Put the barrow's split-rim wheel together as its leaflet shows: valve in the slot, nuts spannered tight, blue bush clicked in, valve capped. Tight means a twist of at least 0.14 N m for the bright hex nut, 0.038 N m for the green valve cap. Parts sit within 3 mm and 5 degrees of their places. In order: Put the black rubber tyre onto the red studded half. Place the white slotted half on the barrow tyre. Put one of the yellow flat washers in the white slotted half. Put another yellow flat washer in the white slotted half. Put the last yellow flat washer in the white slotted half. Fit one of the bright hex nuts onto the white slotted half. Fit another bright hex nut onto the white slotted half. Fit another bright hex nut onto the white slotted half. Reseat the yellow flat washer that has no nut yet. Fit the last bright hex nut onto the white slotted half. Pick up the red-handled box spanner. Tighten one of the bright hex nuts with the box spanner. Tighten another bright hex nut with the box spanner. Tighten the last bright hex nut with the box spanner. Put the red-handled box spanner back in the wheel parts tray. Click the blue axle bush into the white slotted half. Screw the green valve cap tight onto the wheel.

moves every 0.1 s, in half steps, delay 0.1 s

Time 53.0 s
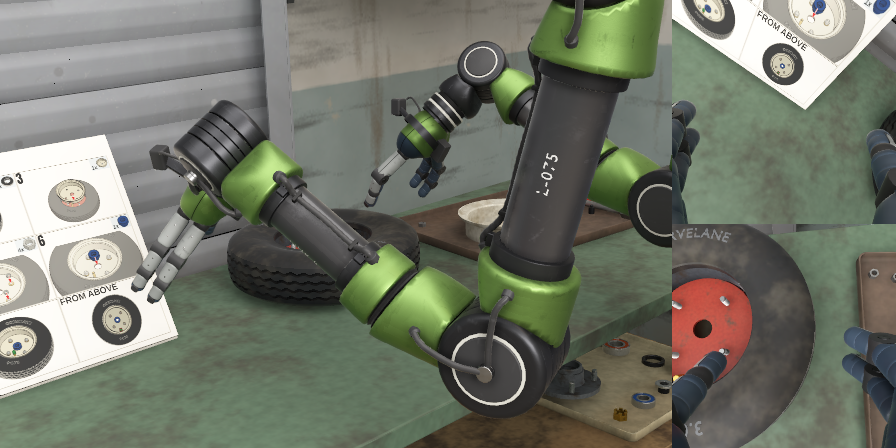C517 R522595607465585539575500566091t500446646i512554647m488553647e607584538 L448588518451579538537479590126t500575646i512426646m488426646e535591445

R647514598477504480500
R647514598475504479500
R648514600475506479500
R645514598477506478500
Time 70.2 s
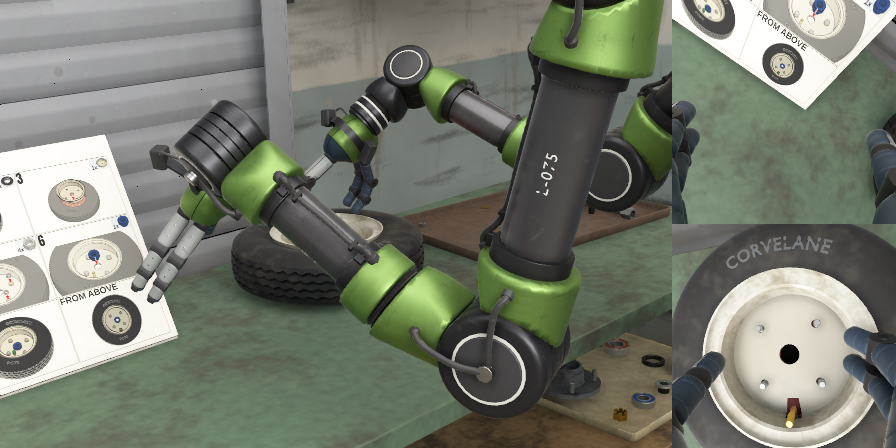C517 R492596598464590522575514565092t500445645i512553647m488554646e590574546 L448588518451579538537479590126t500575646i512426646m488426646e535591445

R560476512509504496500t500484500i500517500m500517500
R598462520517506494500
R626452527521506494500t500490500m500510500
R643444531525508491500
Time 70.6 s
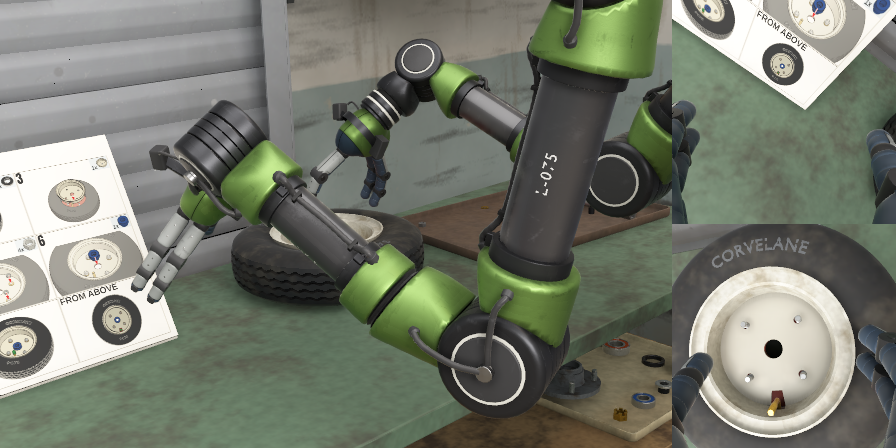C517 R499594600465590526576510564119t500432646i512568647m488568647e594576545 L448588518451579538537479590126t500575646i512426646m488426646e535591445

R652440534527508490500
R656440535529510490500
R659440536529510490500
R658440534529510490500
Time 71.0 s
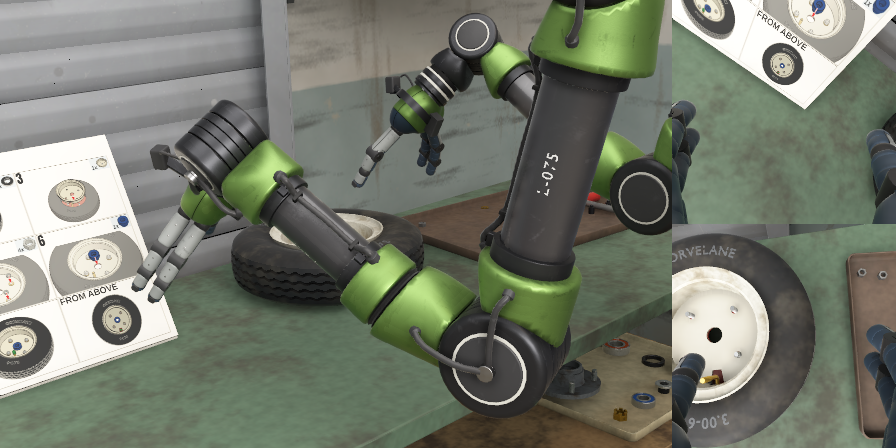C517 R522585606470586540579498562125t500428646i512570647m488571647e604582542 L448588518451579538537479590126t500575646i512426646m488426646e535591445

R658438534529510490500
R658440534529510490500
R659440536529510490500
R659440536529510490500
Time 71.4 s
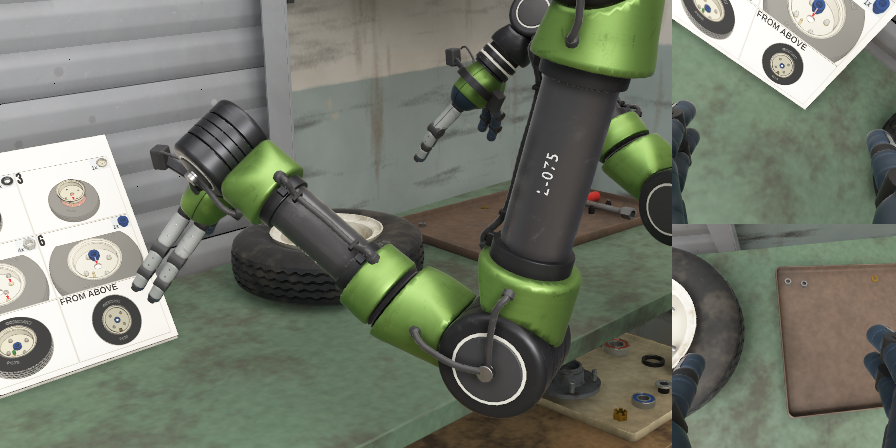C517 R547575612476580555581485556125t500428646i512570647m488571647e613585540 L448588518451579538537479590126t500575646i512426646m488426646e535591445

R656440535529510490500
R648444533527508492500
R630450528523508493500
R590466518515506495500
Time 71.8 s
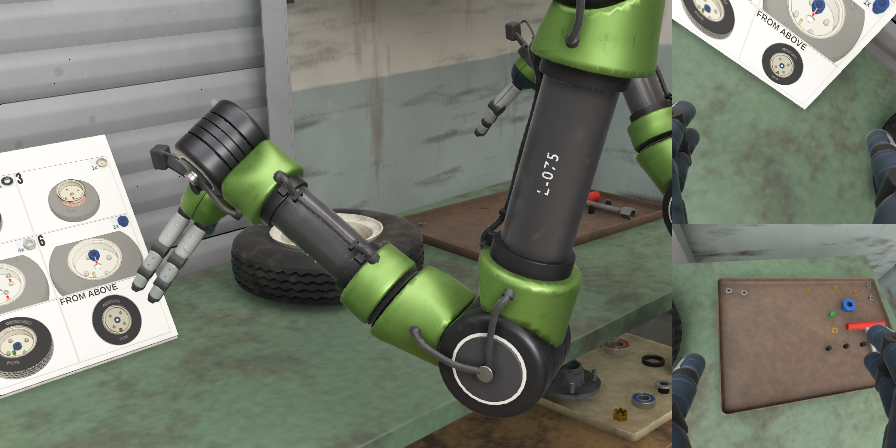C517 R571566618483571568583474549125t500428646i512570647m488571647e620587539 L448588518451579538537479590126t500575646i512426646m488426646e535591445

R549480510
hold
hold
hold
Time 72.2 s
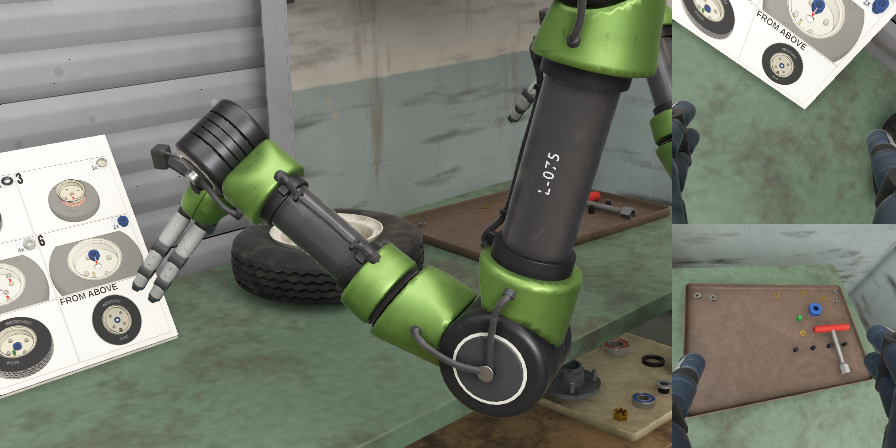C517 R582561621486567573584469545125t500428646i512570647m488571647e623587540 L448588518451579538537479590126t500575646i512426646m488426646e535591445

hold
hold
hold
R504500497
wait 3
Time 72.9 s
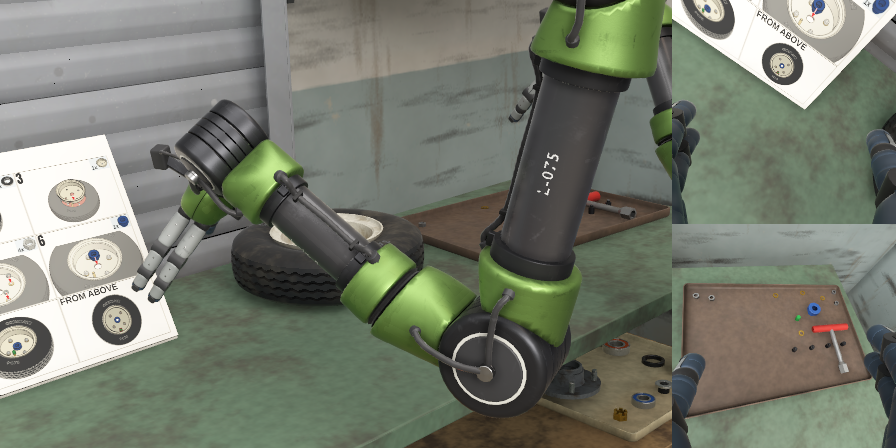C517 R583561621486567573584469545125t500428646i512570647m488571647e623587540 L448588518451579538537479590126t500575646i512426646m488426646e535591445

L526498478500500498500
L555498458
L584498433497500496500
L600498420495500495500
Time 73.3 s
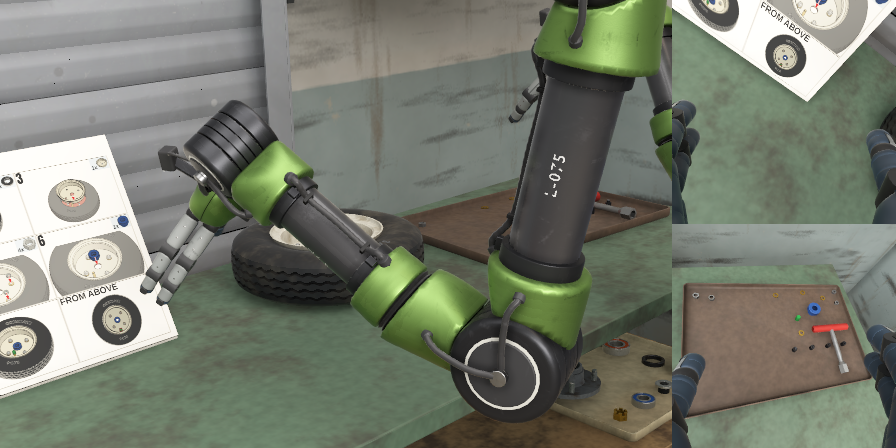C517 R583562621486567573584469545125t500428646i512570647m488571647e624587540 L452588514452579538537479591126t500575646i512426646m488426646e538591444

L593498425
L576500441
L546500464
L523500481
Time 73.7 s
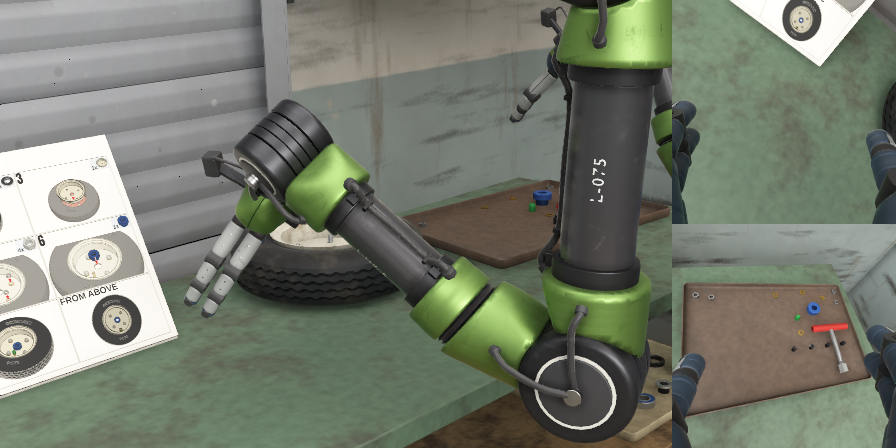C517 R583561621486567573584469545125t500428646i512570647m488571647e624587540 L466588503453581537537480591126t500575646i512426646m488426646e551593437

R500498500 L509500492500500498500
hold
hold
hold
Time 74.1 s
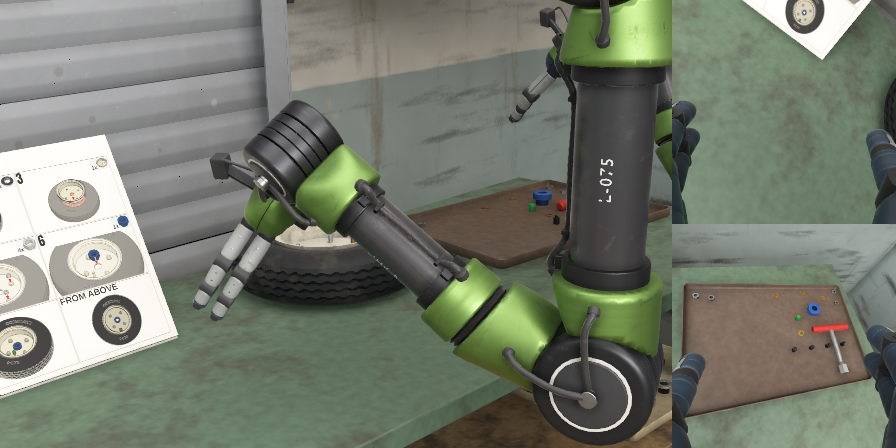C517 R583561621486567573584469545125t500428646i512570647m488571647e623587540 L468588502454581536536480591126t500575646i512426646m488426646e554593436

hold
hold
L499500496
hold
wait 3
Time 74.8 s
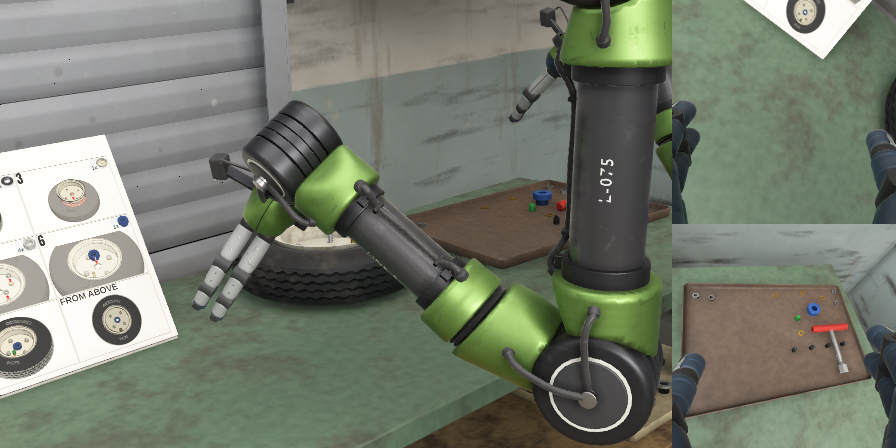C517 R583561621486567573584469545125t500428646i512570647m488571647e623587540 L468588502454581536536480591126t500575646i512426646m488426646e554593436

B500496500
B500484500
B500470500
B500464500
B500469499
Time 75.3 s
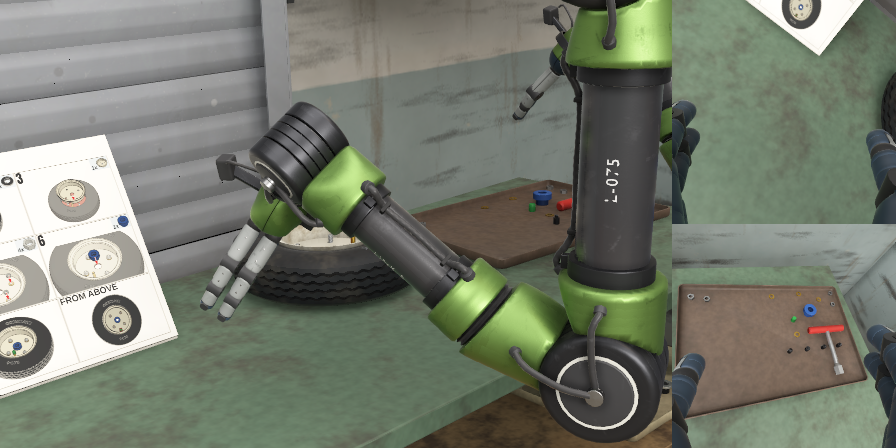C517 R586561624486567573583468545125t500428646i512570647m488571647e628587544 L471589505455581537536479591126t500575646i512426646m488426646e558593440

B500483499
hold
hold
hold
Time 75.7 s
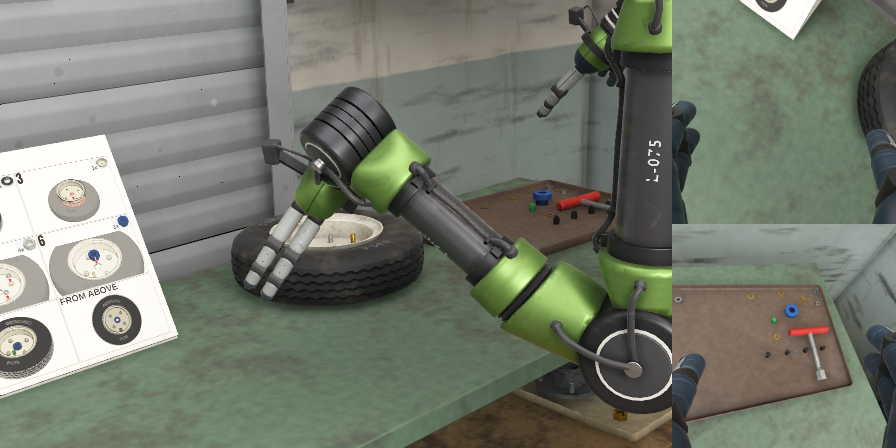C517 R596562632486568572584470545125t500428646i512570647m488571647e634587550 L481588513454581536537481591126t500575646i512426646m488426646e565593446

hold
hold
hold
hold
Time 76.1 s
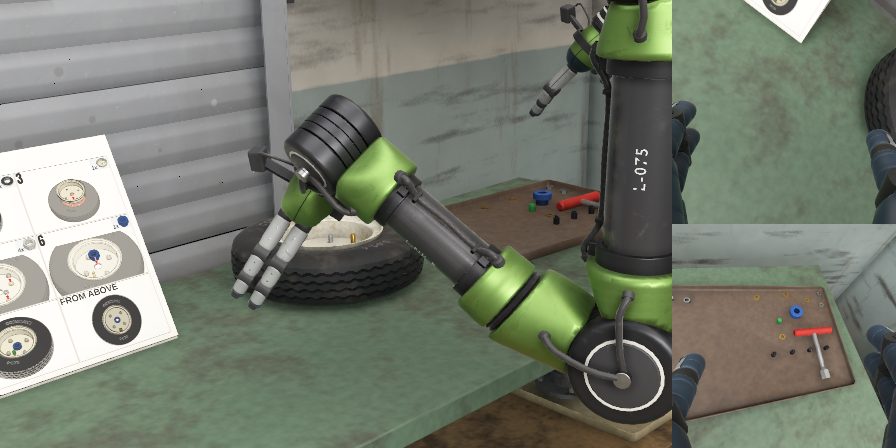C517 R593561630486567573584468545125t500428646i512570647m488571647e634587549 L478588511454581536536480591126t500575646i512426646m488426646e564593445

hold
hold
hold
hold
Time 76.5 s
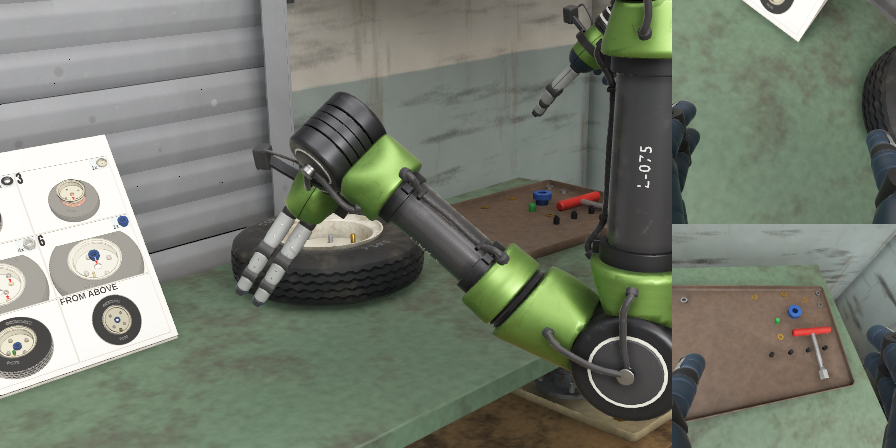C517 R594561631486567573584469545125t500428646i512570647m488571647e634587549 L479588512454581536536480591126t500575646i512426646m488426646e565593445

hold
hold
R502504498 L502498498
R502512498e500514500 Le489514504
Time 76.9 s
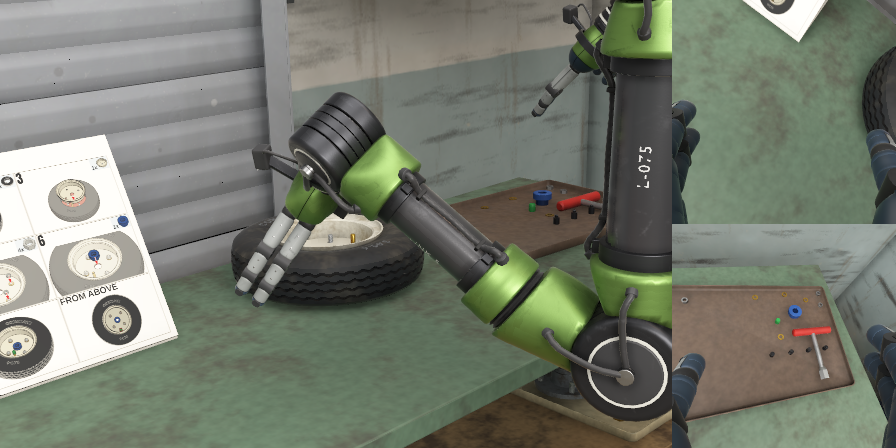C517 R594561631486567573584469545125t500428646i512570647m488571647e634587549 L479588512454581536536480591126t500575646i512426646m488426646e564593445

R502524498e500526502 Le481526508
R502534498e499538504 Le474538512
R500538500e499542504 L500496500e468542515
R500540500e498542502 Le468542515
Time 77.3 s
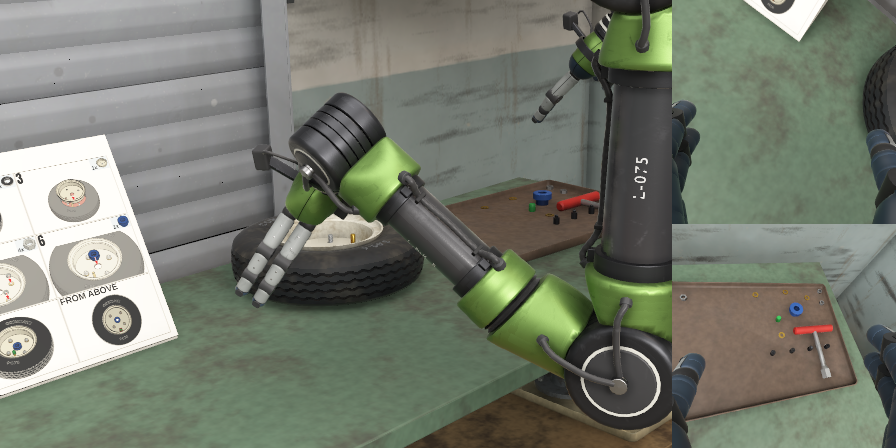C517 R594565630486567573584469545125t500428646i512570647m488571647e634591549 L479588511454581536536480591126t500575646i512426646m488426646e563596446

R500536498e498538502 L502498500e472538512
R502528498e500530500 L502500498e478530511
hold
hold
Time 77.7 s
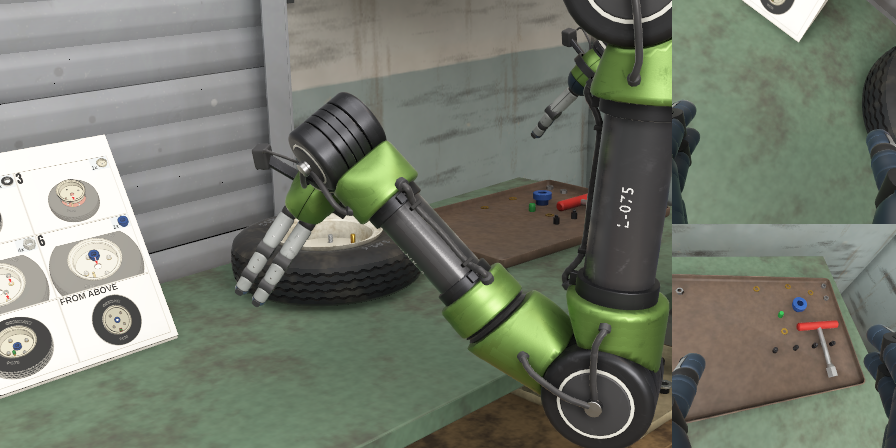C517 R593571631486567573584469545125t500428646i512570647m488571647e634597549 L479588512454581536536480591126t500575646i512426646m488426646e558602448

hold
hold
R477514505497500505500t500507500i500493500m500493500
R448528515492500510500t500512500i500488500m500488500
R412546527487500517500t500511500i500489500m500489500
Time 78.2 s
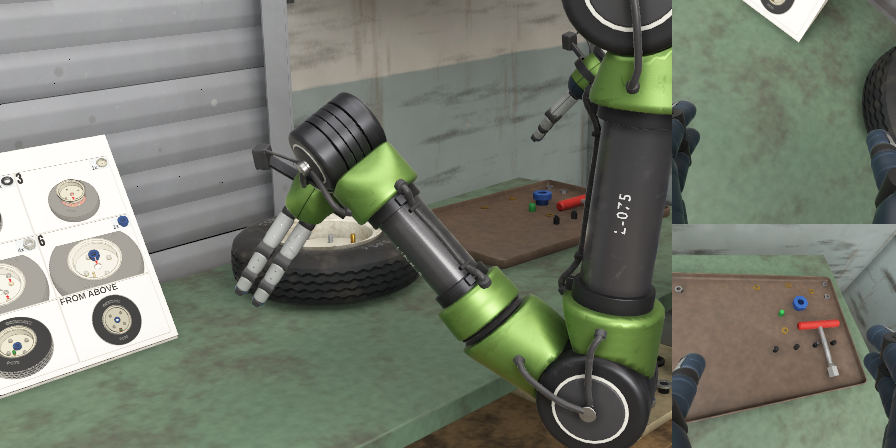C517 R593572631486567573584469545123t500429646i512569647m488569647e634598549 L479588511454581536536480591126t500575646i512426646m488426646e558603448

R387558536482500522500t500511500i500489500m500489500
R369568540481500526500t500511500i500489500m500489500
R361572541479500527500t500511500i500489500m500489500
R358574542479500529500t500511500i500489500m500489500
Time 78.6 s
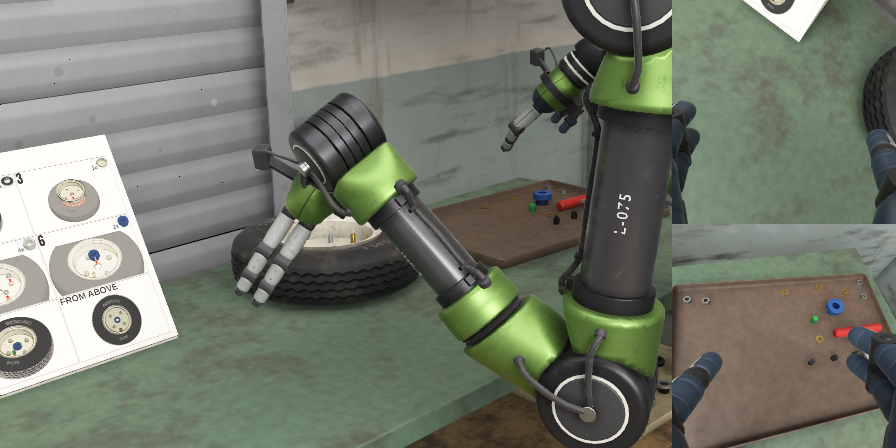C517 R577581636479572567586482547094t500444646i512555647m488555647e631597550 L479588511454581536536480591126t500575646i512426646m488426646e558603448

R356576542477500529500t500503500i500498500m500498500
R356576542477500529500t500515499i500488500m500488500
R356576544477500529500t500501500i500499500m500499500
R356574544477500527500t500515498i500488499m500488499
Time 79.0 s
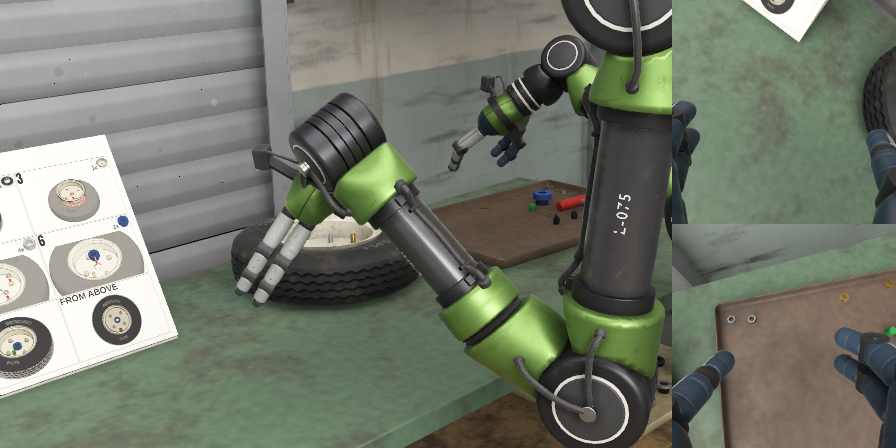C517 R554593643468576557588501548076t500454646i512546647m488546647e625594555 L479588511454581536536480591126t500575646i512426646m488426646e558603448

R358574544477500527500t500497500i500501500m500501500
R369568540479502525500
R390558533482502522500i500504500m500504500
R427538521
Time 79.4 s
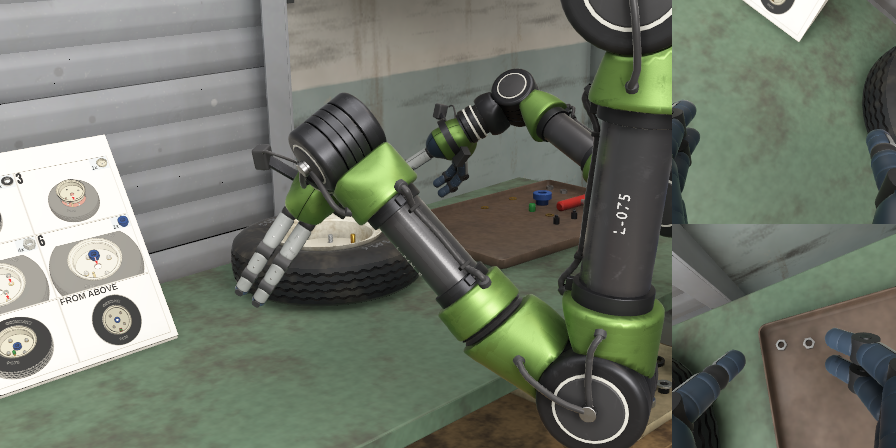C517 R530605650458577547587519546065t500459645i512541647m488541647e616588562 L479588511454581536536480591126t500575646i512426646m488426646e558603448

R461518510494500509500
hold
hold
hold
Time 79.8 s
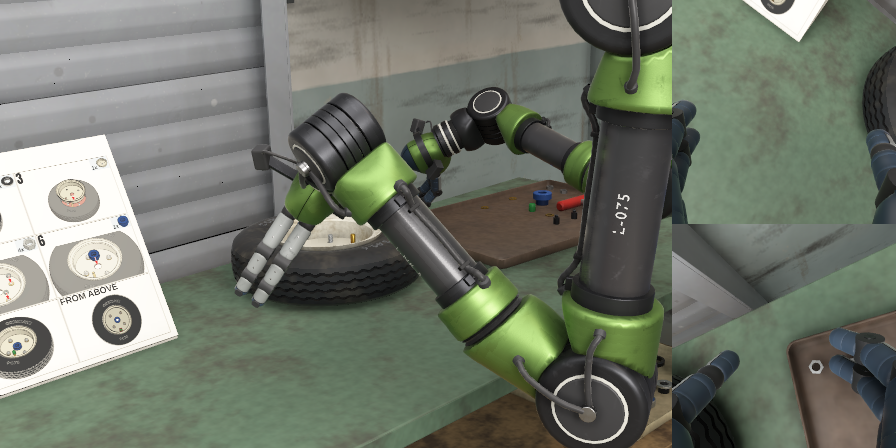C517 R521610652453577544586527544070t500456646i512543647m488543647e612584566 L479588511454581536536480591126t500575646i512426646m488426646e558603448

hold
hold
R484508491
R470516484
R468524482
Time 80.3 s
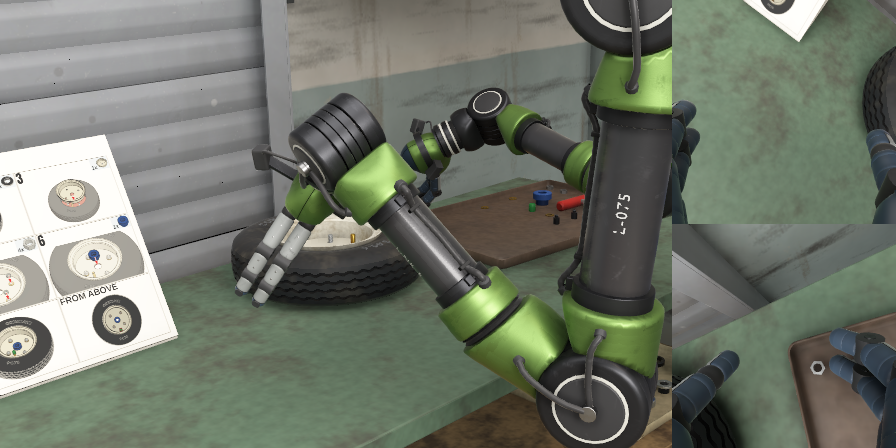C517 R520610652453577543585527544070t500456646i512543647m488543647e612584566 L479588511454581536536480591126t500575646i512426646m488426646e558603448

R477528486
R489526494
R499520496
R512512491
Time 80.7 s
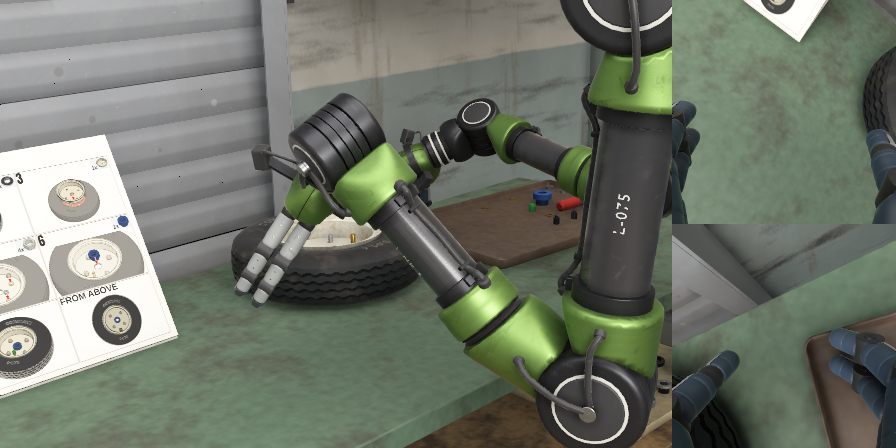C517 R516615650453577543585527544070t500456646i512543647m488543647e610584565 L479588511454581536536480591126t500575646i512426646m488426646e558603448

R525506484
R534502479
R540502477
R542502477
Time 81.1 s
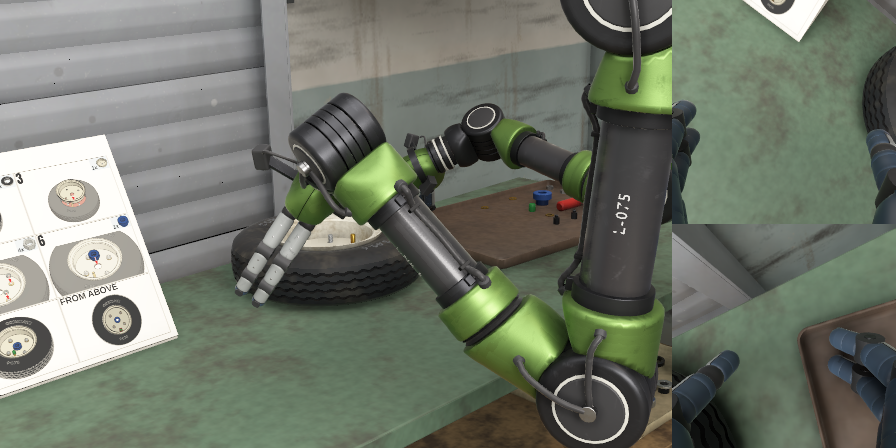C517 R518616649453577544585527545069t500456646i512543647m488542646e612586563 L479588511454581536536480591126t500575646i512426646m488426646e558603448

R541502479m500502500
R533502483
R526502488500500500500m500503500
hold
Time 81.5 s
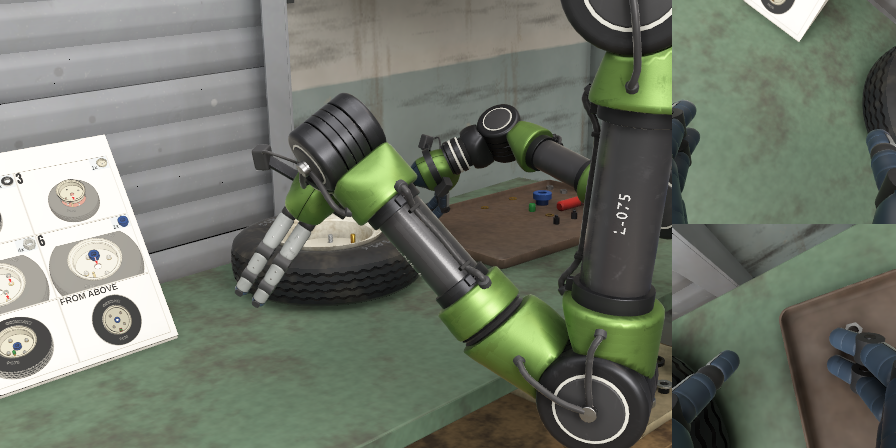C517 R524616645453576544585527545069t500456646i512543647m488541646e616589559 L479588511454581536536480591126t500575646i512426646m488426646e558603448

R509498496
R506486499m500504501
R507474503500502500500
R518464517502502498500m500502500
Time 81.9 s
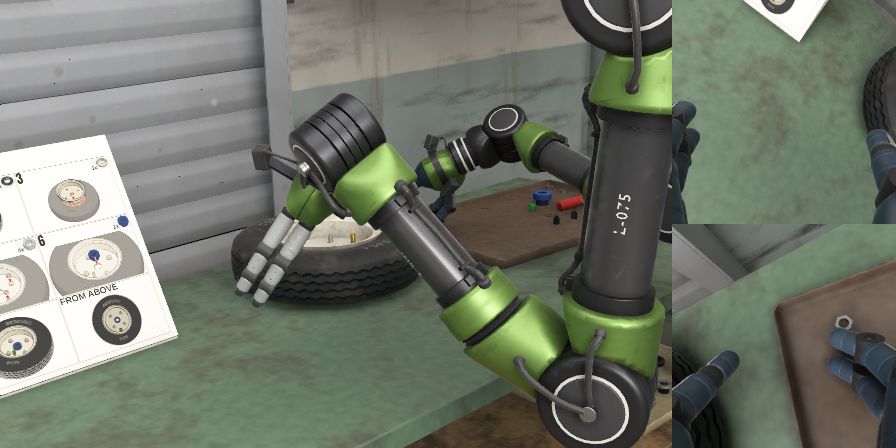C517 R526616645453577544585527545070t500456646i512543647m488543647e617590558 L479588511454581536536480591126t500575646i512426646m488426646e558603448

R531462532504502497500m500499500
R555470558505504493500
R576482580507506492500m500498500
R594496599508506490500
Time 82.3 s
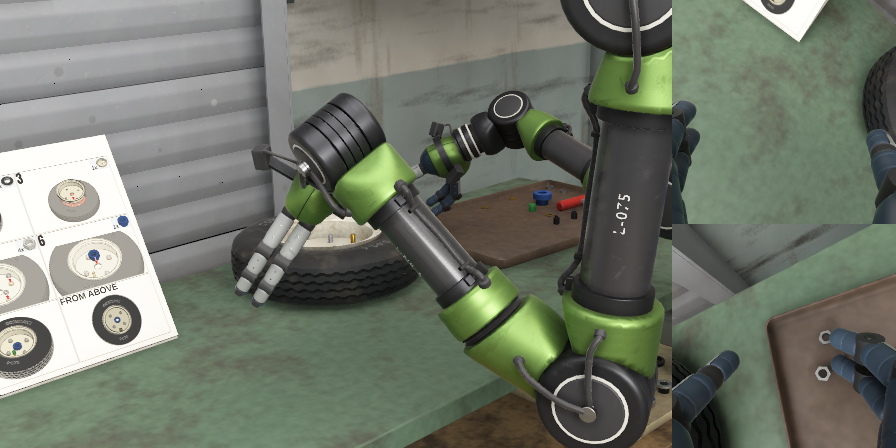C517 R530610649455577545586525544070t500456646i512543647m488544647e618589561 L479588511454581536536480591126t500575646i512426646m488426646e558603448

R602506609508506490500
R607512612510506488500
R607512612510506488500
R598510600510506488500
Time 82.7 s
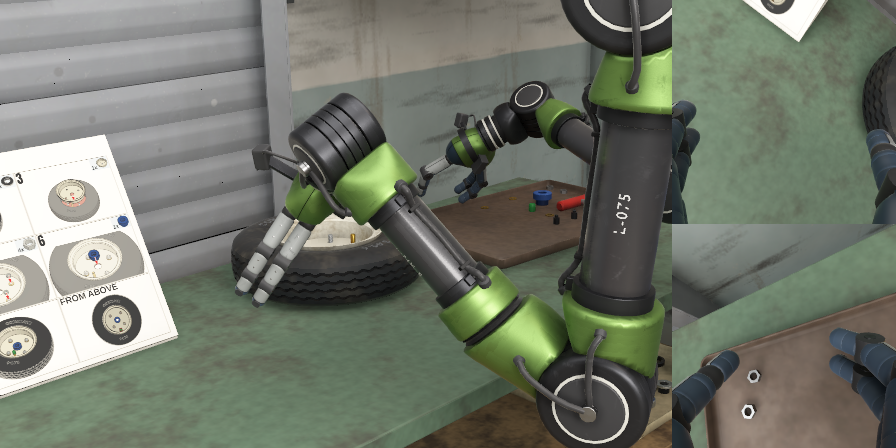C517 R545611666460577550589518542070t500456646i512543647m488543647e621586569 L479588511454581536536480591126t500575646i512426646m488426646e558603448

R583506585508506490500
R555502556
R530500528
hold
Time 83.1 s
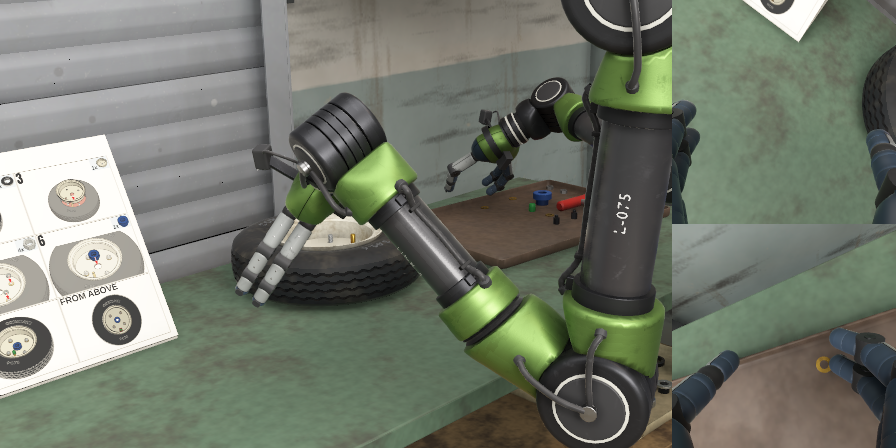C517 R559613681466577555591512540070t500456646i512543647m488543647e624581577 L479588512454581536536480591126t500575646i512426646m488426646e558603448

hold
hold
hold
R481506490
R466516483
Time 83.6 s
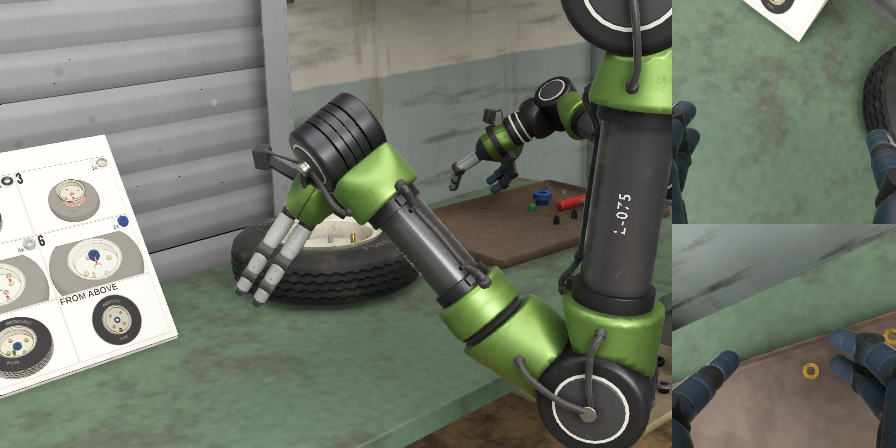C517 R561613682467577555591511540070t500456646i512543647m488543647e625581577 L479588511454581536536480591126t500575646i512426646m488426646e558603448

R463526481
R475530487
R488526492
R497520495
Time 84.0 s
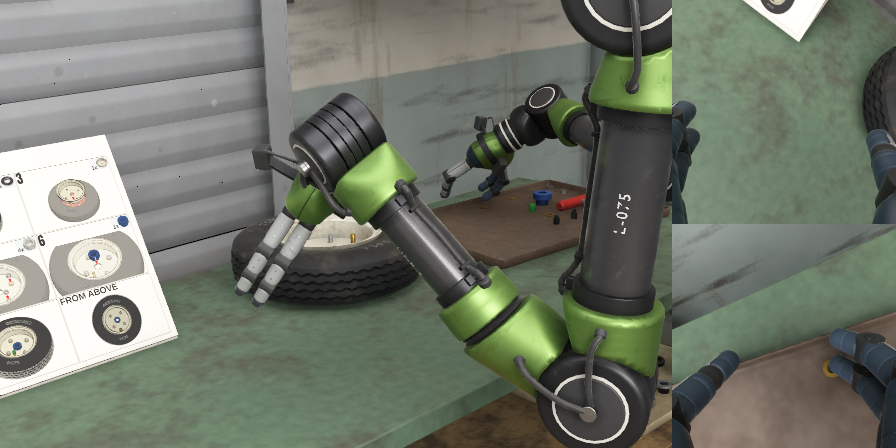C517 R556616680467577555591511540070t500456646i512543647m488543647e623581576 L479588511454581536536480591126t500575646i512426646m488426646e558603448

R507512486
R516506478
R516502478
R511498485498502500500m500501500
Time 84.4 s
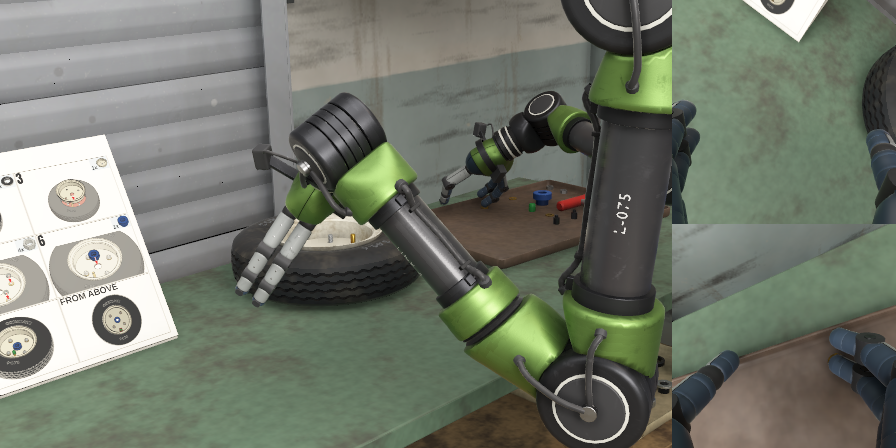C517 R556618679467576556591511540069t500456646i512543647m488542647e623582575 L479588511454581536536480591126t500575646i512426646m488426646e558603448

R512484500
R517470515498504500500
R536464544500508502500
R555472566500512500500
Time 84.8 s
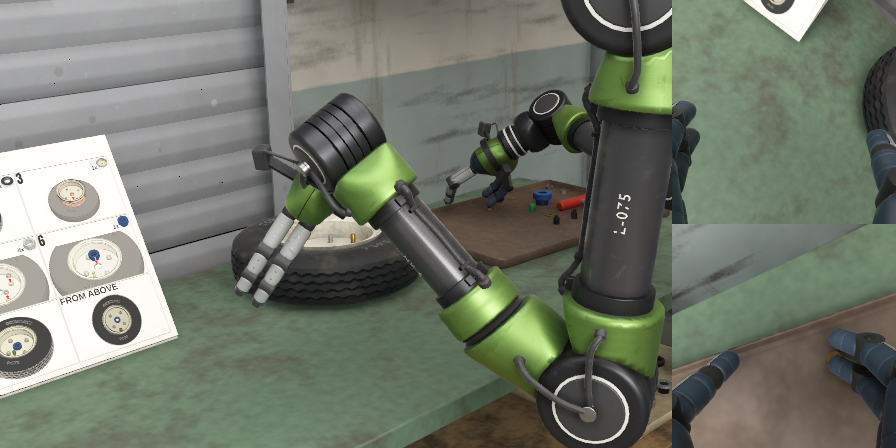C517 R558617678467577555592511539070t500456646i512543647m488543647e624583574 L479588511454581536536480591126t500575646i512426646m488426646e558603448

R566490580500514500500
R564502581500514500500
R550514563500512500500
R535522542
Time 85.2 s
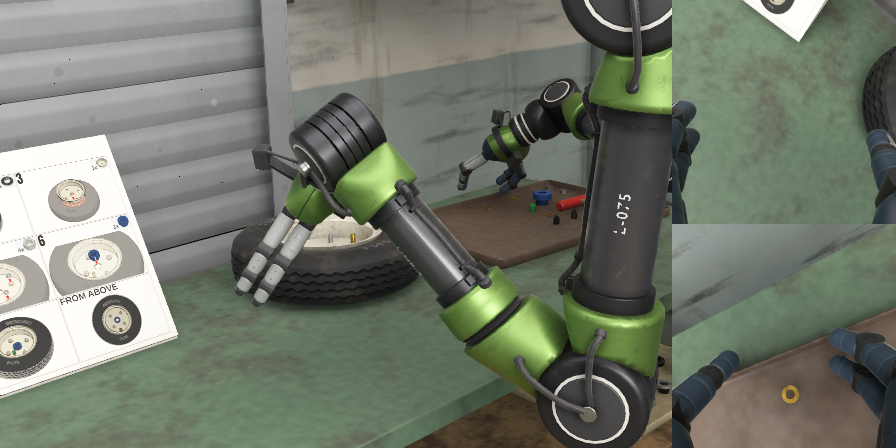C517 R567614690471577557594511533070t500456646i512543647m488543647e626578581 L479588511454581536536480591126t500575646i512426646m488426646e558603448

R519522521502506500500
R507520505
R498512488
R488506474500500500500
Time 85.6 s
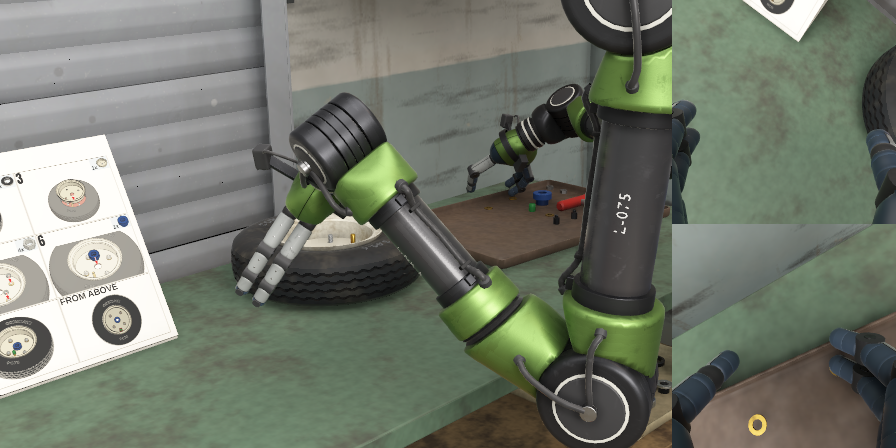C517 R571618695473577558595511529070t500456646i512543647m488543647e627575584 L479588512454581536536480591126t500575646i512426646m488426646e558603448

R482504463
R479504459
R477504458
R479504457m500499500
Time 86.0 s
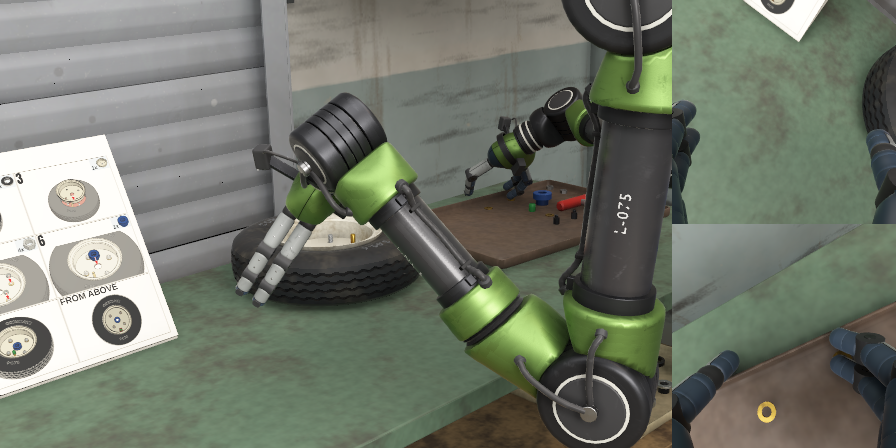C517 R569618691474576559595511529070t500456646i512543647m488544646e626578581 L479588511454581536536480591126t500575646i512426646m488426646e558603448

R484504462
R490504471
R494502481m500498500
R498498488
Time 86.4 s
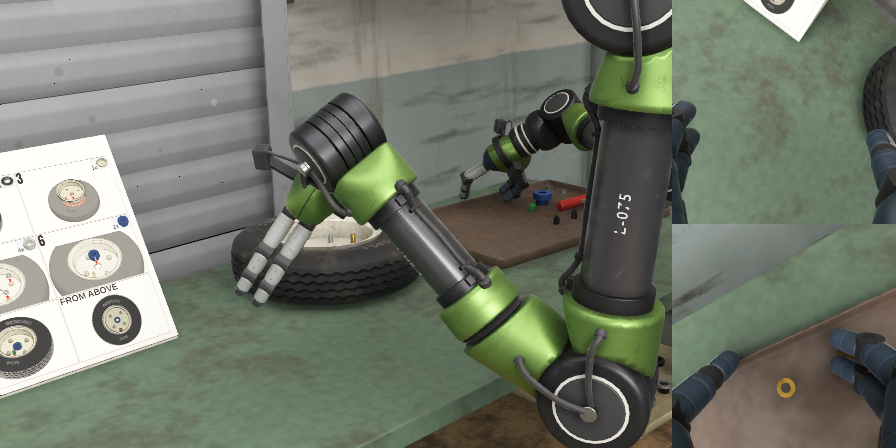C517 R567618686474576559595510529070t500456646i512543647m488544646e626582576 L479588511454581536536480591126t500575646i512426646m488426646e558603448

R501486494m500498501
R506472501
R526462515500504502500
R551460530500506500500m500501500
